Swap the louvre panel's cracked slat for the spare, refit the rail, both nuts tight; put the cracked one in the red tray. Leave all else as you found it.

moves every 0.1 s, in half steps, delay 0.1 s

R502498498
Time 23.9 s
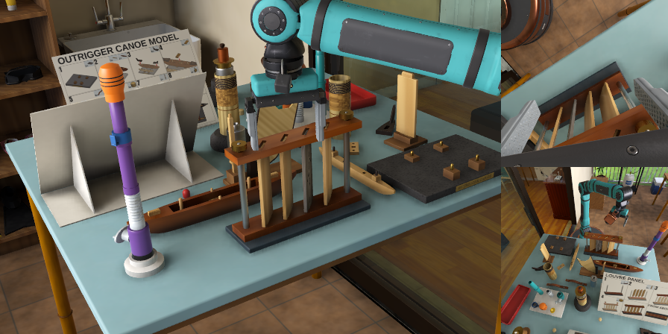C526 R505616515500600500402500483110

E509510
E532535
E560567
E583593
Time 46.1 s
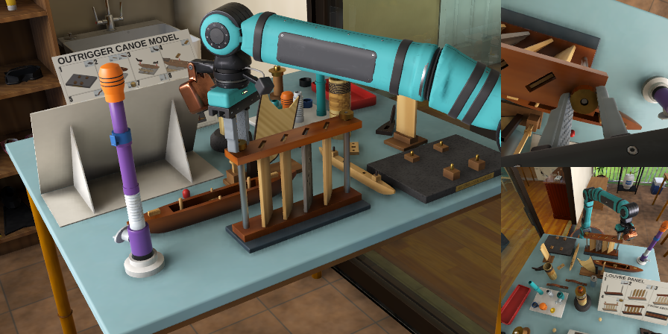C526 R482625536500600500457500410028

R505496496500364500500
R506496497500364500500
R506496496500366500500
R505496497500366500500
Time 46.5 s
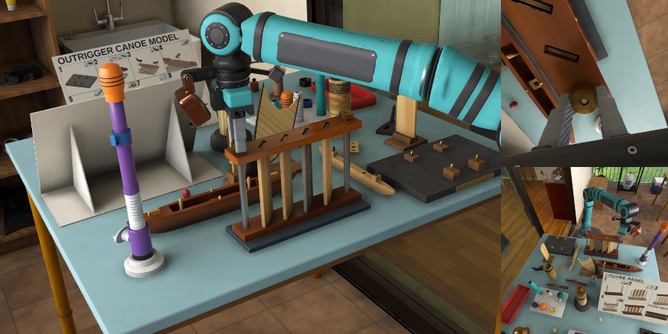C526 R482625536500600500536500407028

R505496498500366500500
R505496497500366500500
R506496498500366500500
R505496497500364500500
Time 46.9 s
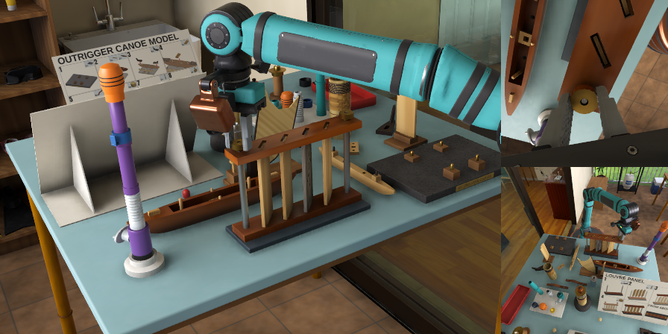C526 R482625536500600500592500462028

R504496499500364500500
R504496498500366500500
R504496499500382500500
R503496497500406500510
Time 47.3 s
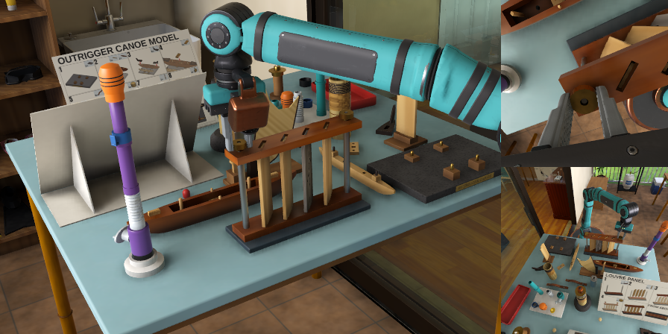C526 R482625536500600500591500541028

R504496497500440500500
R504498498500470500500
R501498499500518500500
R501498499500570500500
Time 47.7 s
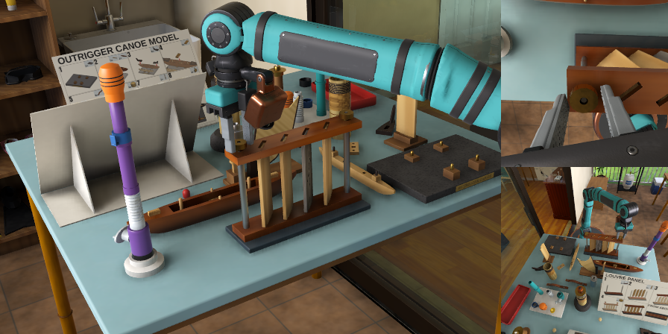C526 R482625536500600500572500570038

R501496499500610500500
R503498500500628500500
R503498499500634500500
R502498499500634500500
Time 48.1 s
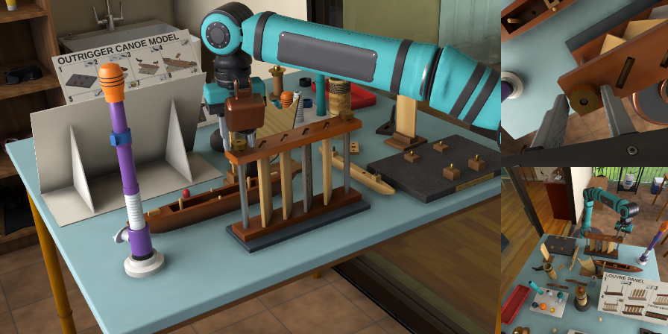C526 R482625536500600500599500514038

R502496498500634500500
R504496497500634502500
R503498497501634502500
R503498498501634502500
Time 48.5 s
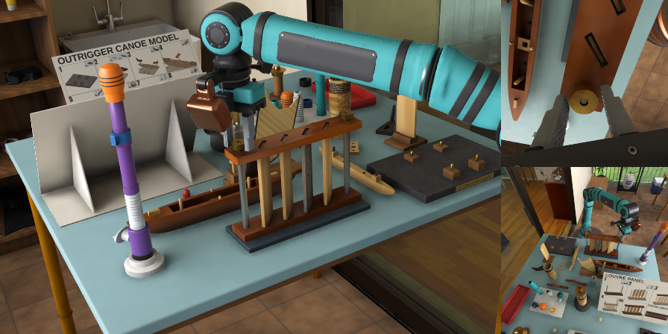C526 R482625536500600500571500430038

R503496497500634500500
R503496499500634500500
R503496499500634500500
R502498498500634500500
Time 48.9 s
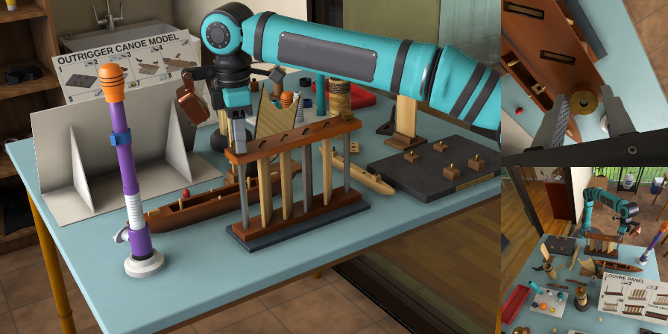C526 R482625536500600500508500400038

R502498498500634500500
R503498497500632500500
R503496497501632502500
R503496498501634502500
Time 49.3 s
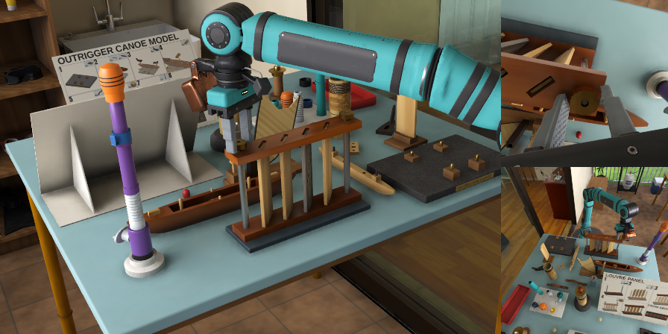C526 R482625536500600499426499433038

R503496497500634500500
R503498499500634500500
R503498499501634498500
R502496498500634500500
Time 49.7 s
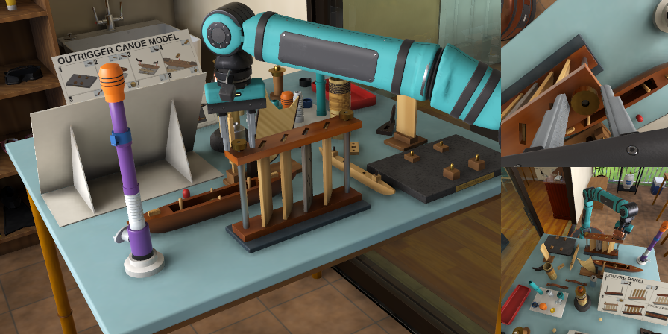C526 R482625536500600500400500508038

R502496498500634500500
R501496498500634500500
R504498498500634500500
R503498497500634500500
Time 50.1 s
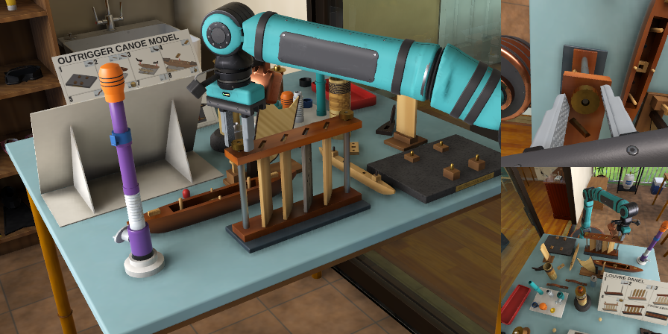C526 R482625536500600500430500571038

R504496498500626500500
R503496499500602500500
R502496499500574500462
R502498498500540500500
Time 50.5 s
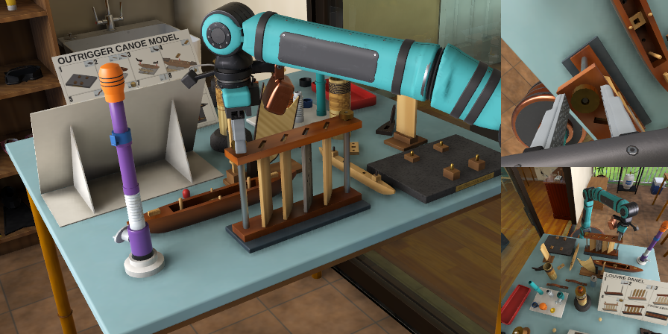C526 R482625536500600501498499600032

hold
hold
R502498498498500500500
hold
hold
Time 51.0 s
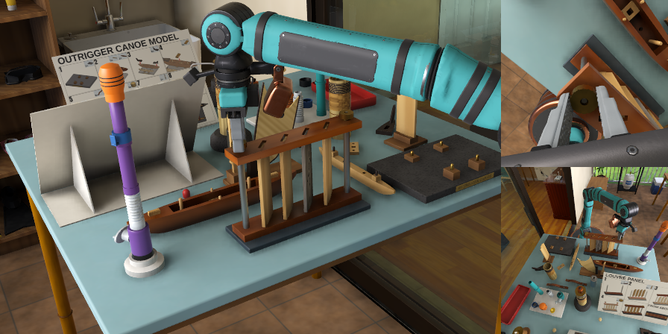C526 R482625536500600500506500600028

R502498498500454500500
R502498496500410500500
R502496496500376500500
R503496496500368500500
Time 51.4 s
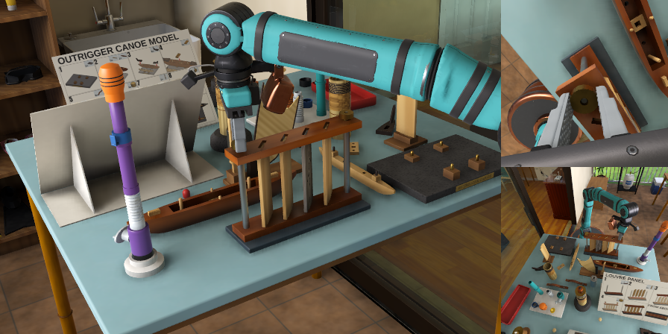C526 R482625536500600500465500594028

R501496496500366500500
R502496497500364500500
R504496496500364500500
R504496495500364500500
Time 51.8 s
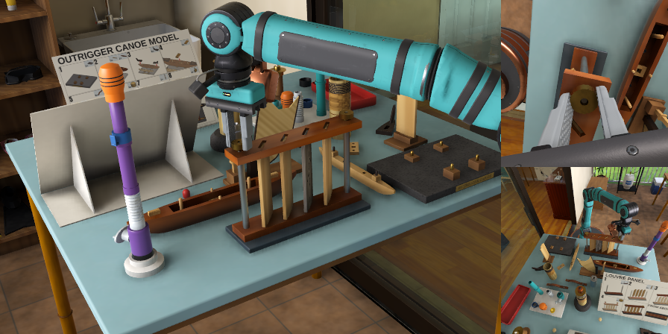C526 R482625536500600500412500548028

R504496494500366500500
R503496495500366500500
R504496494500366500500
R505496495500364500500
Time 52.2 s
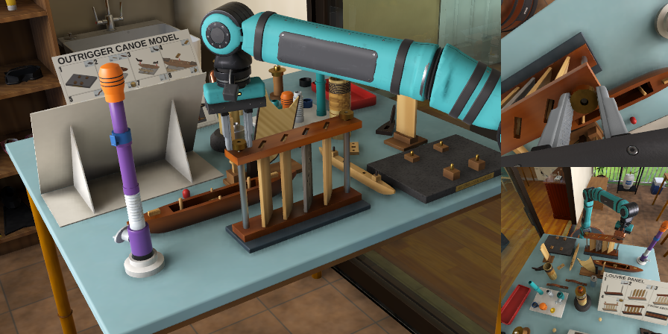C526 R482625536500600500405500470028

R504496495500364500500
R505496496498364499500
R504496496499366499500
R505496497499366498500
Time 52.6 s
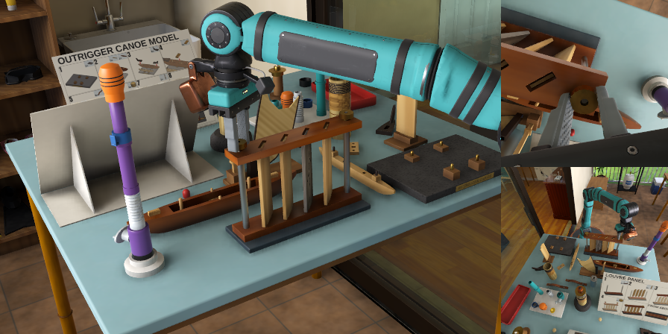C526 R482625536500600500457500410028

R505496496500366500500
R506496497500364500500
R504496496500364500500
R505496497501364498500
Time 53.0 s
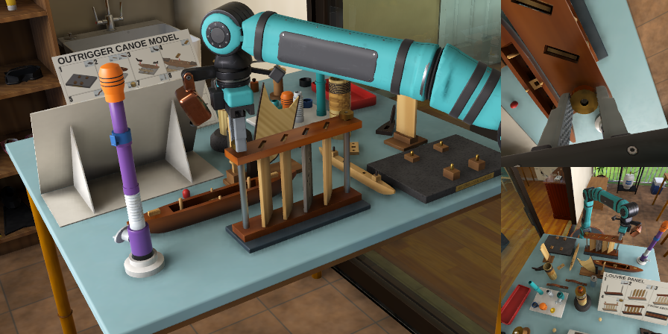C526 R482625536499600500545500411028

R504496497501366498500
R505496497501366498500
R505496496500364500500
R505496497500364500500
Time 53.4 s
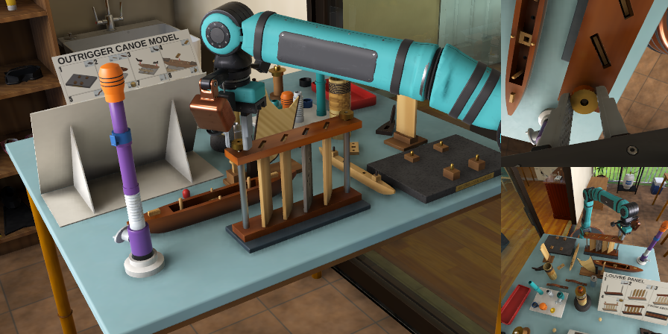C526 R482625536500600500592500462028

R503496497500364500500
R504496498500366500500
R504496497500382500500
R503496497500406500510
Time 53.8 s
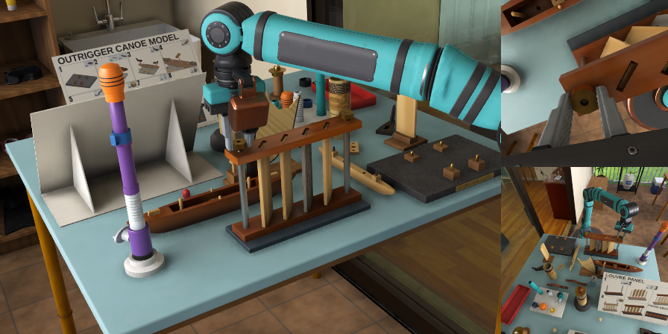C526 R482625536500600500587500549028

R504496497500440500500
R504496498500468500500
hold
R501498499
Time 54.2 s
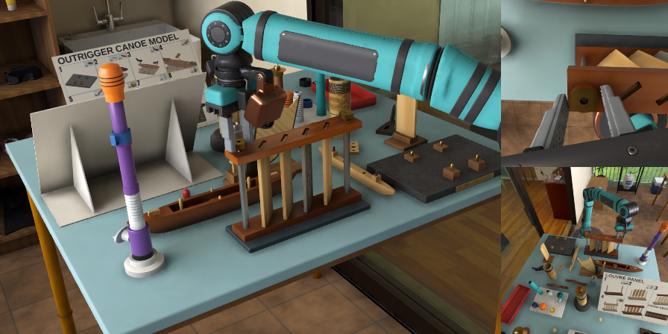C526 R482625536500600500571500571038

R501498499500530500500
R503498497500574500500
R503498497500610500500
R504498498500628500500
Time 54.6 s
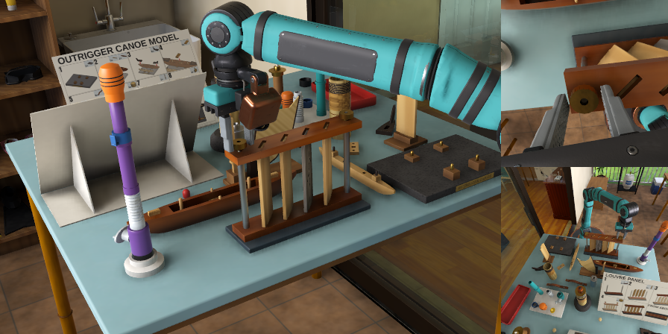C526 R482625536500600500586500551038

R503496499500632500500
R502496499500634500500
R502496498500634500500
R502498498500634502500
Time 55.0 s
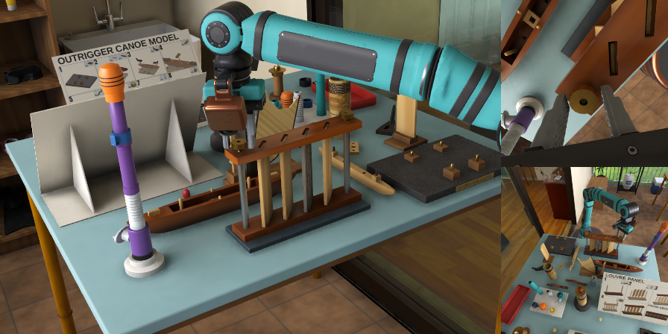C526 R482625536500600500596500473038

R504498499501634502500
R503498498501634502500
R503496497500634500500
R501496498500634500500
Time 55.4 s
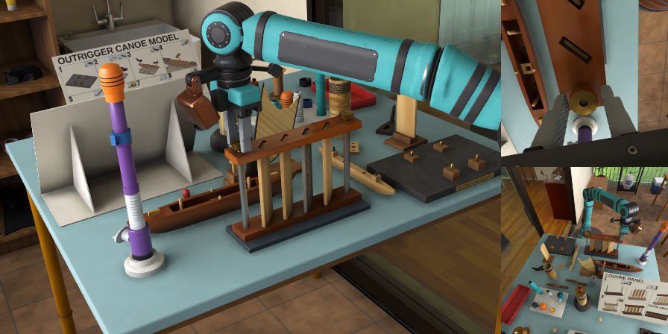C526 R482625536500600500547500412038

R503496499500634500500
R502498498500634500500
R504498498500634500500
R503498497500632500500
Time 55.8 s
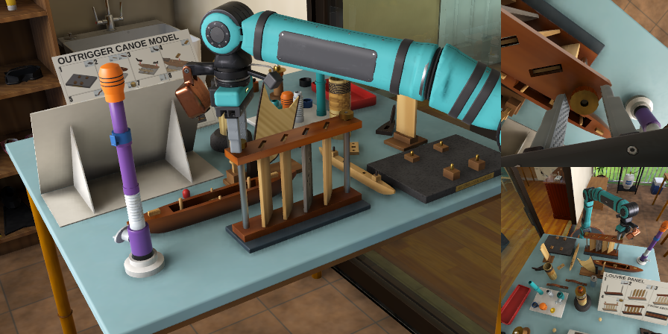C526 R482625536500600500458500409038

R504496498501632502500
R502496499501634502500
R501496499500634500500
R501498498500634500500
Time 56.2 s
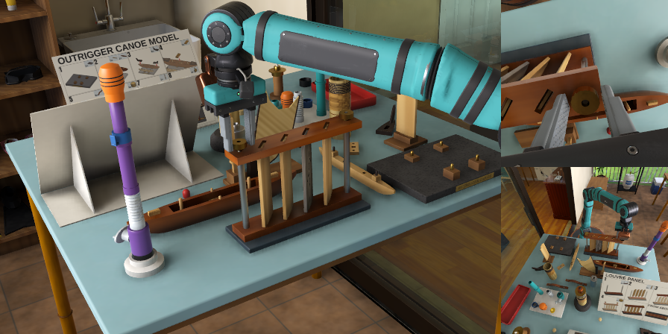C526 R482625536499600500405499468038

R503498497501634498500
R504496497500634500500
R504496498500634500500
R502496499500634500500
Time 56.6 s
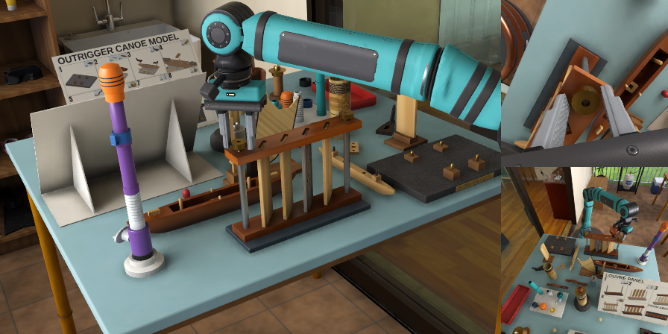C526 R482625536500600500407500538038

R502498499500634500500
R502498499500634500500
R502498497500626500500
R504496497500602500500
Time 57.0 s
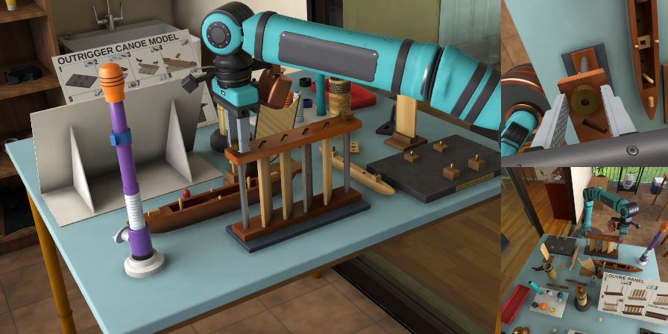C526 R482625536500600500464500593038

R502496499500574500462
R502496498500540500500
hold
R502498498500504500500
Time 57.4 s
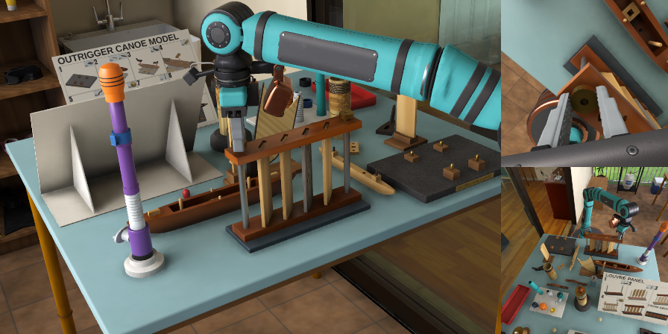C526 R482625536500600500506500600028

hold
hold
R502498498500454500500
R502496498500410500500
R502496496500376500500
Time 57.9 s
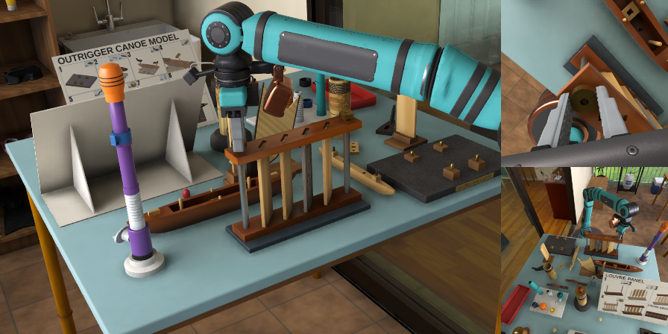C526 R482625536500600500493500600028

R503496496500368500500
R503496497500366500500
R502496497500364500500
R504496496500364500500
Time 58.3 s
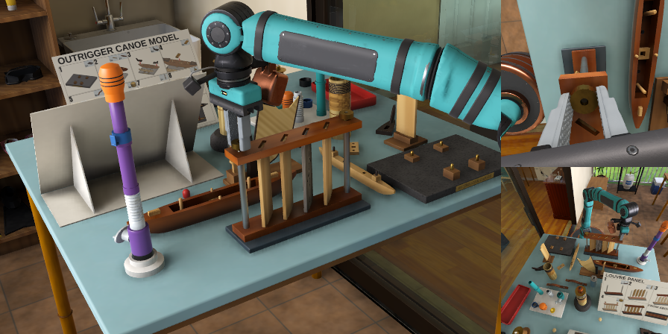C526 R482625536500600500431500573028

R504496495500364500500
R503496497500366500500
R503496495500364500500
R504496496500364500500
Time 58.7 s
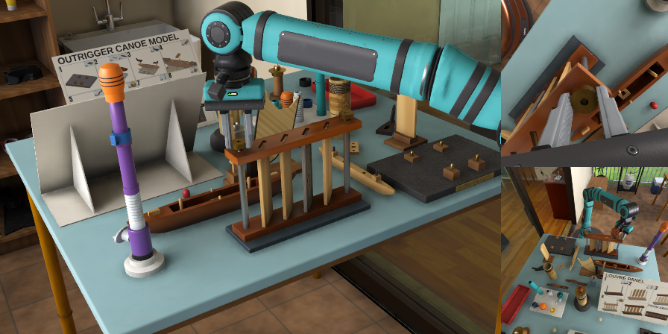C526 R482625536500600500401500490028

R505496495500364500500
R504496495500366500500
R505496496500366500500
R504496496500366500500
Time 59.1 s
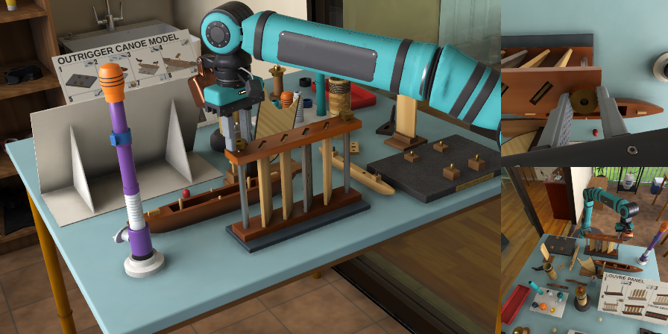C526 R482625536500600500439500421028

R505496497500364500500
R505494496500364500500
R506494497500364500500
R506494496502364500500
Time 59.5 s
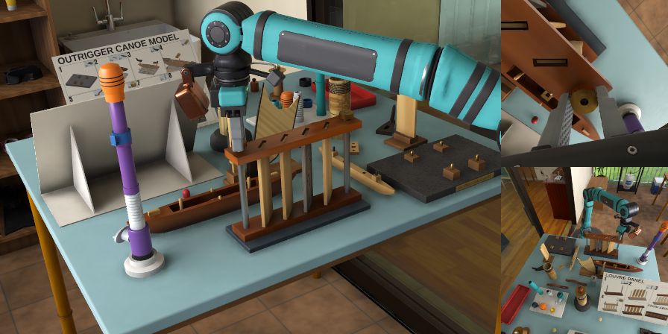C526 R482625536499600500506500400028

R505494497502366501500
R505492498501366498500
R505492497501366498500
R503494497502364499500
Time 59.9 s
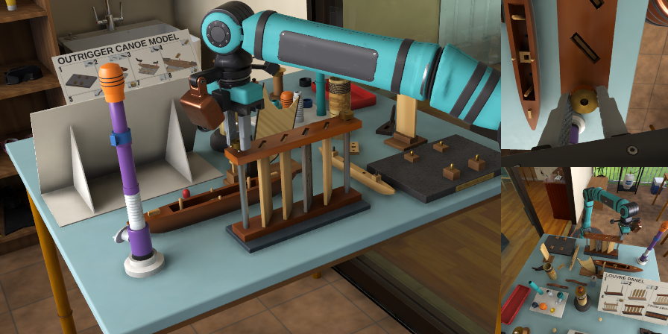C526 R482624536499600500576501435028

R504496498500366500500
R504494499499386498500
R504496498500414498500
R502496498500448500500
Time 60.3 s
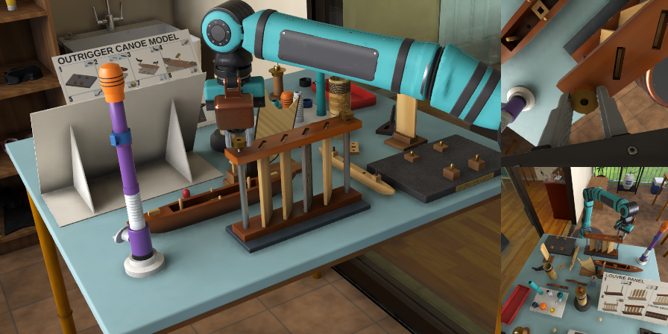C526 R482624536500600500599500516028

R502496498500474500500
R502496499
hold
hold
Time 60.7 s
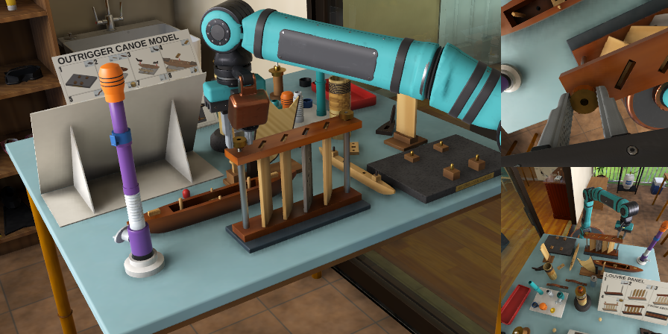C526 R482624536500600500595500532028

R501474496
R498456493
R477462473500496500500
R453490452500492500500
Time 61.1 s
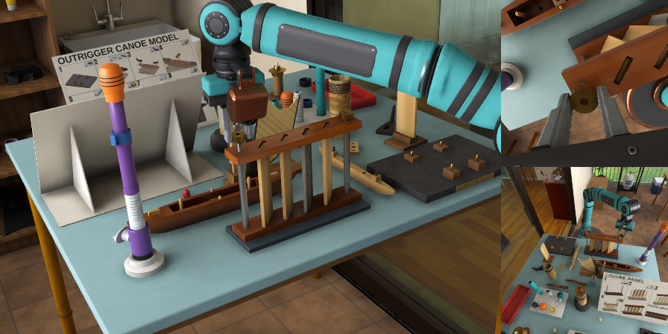C526 R482620535500600500595500532029

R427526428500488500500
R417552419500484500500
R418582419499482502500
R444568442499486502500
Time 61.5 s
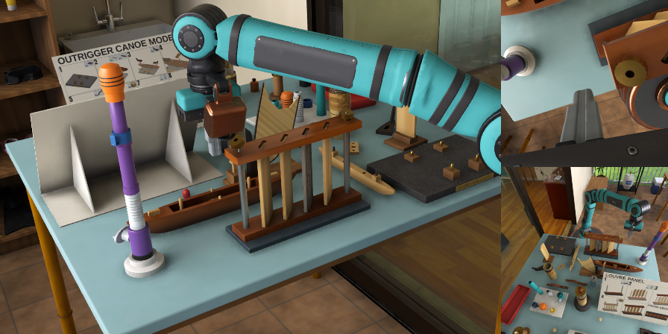C526 R467627522501600500591499541000

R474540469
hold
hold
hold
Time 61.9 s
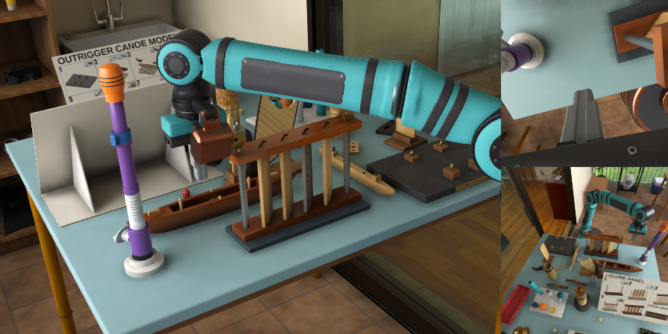C526 R464632518500600500590500544000

R506474501500506500514
R511446505500516500536
R520416514500534500500
R530406522500554500521
